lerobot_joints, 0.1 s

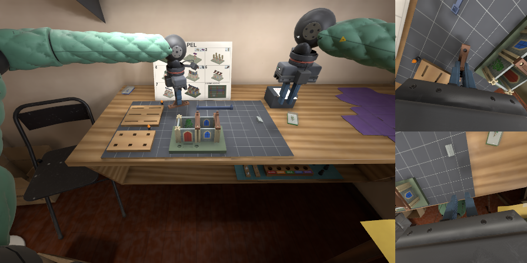R joints 100 46 -85 114 -79 98 -125, 691 -164 181, 0 0 -100, 22 -97 0, 19. L joints 109 50 -106 110 100 -85 3, 736 237 103, 0 0 -100, -81 -58 0, 8. Torso joints 514. Camera 145 19 462, 74 17 -65, 22 -98 0
{"right_j1.pos": 99.9, "right_j2.pos": 46.5, "right_j3.pos": -84.8, "right_j4.pos": 113.5, "right_j5.pos": -79.2, "right_j6.pos": 98.1, "right_j7.pos": -124.8, "right_grip.pos": 17, "left_j1.pos": 109.1, "left_j2.pos": 50.4, "left_j3.pos": -106.1, "left_j4.pos": 110.0, "left_j5.pos": 100.3, "left_j6.pos": -84.6, "left_j7.pos": 2.9, "left_grip.pos": 7, "t1.pos": 513.9}

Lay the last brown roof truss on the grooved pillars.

{"right_j1.pos": 99.9, "right_j2.pos": 46.5, "right_j3.pos": -84.8, "right_j4.pos": 113.5, "right_j5.pos": -79.2, "right_j6.pos": 98.1, "right_j7.pos": -124.8, "right_grip.pos": 17, "left_j1.pos": 110.4, "left_j2.pos": 50.6, "left_j3.pos": -105.6, "left_j4.pos": 111.2, "left_j5.pos": 101.4, "left_j6.pos": -85.7, "left_j7.pos": 13.4, "left_grip.pos": 0, "t1.pos": 513.9}
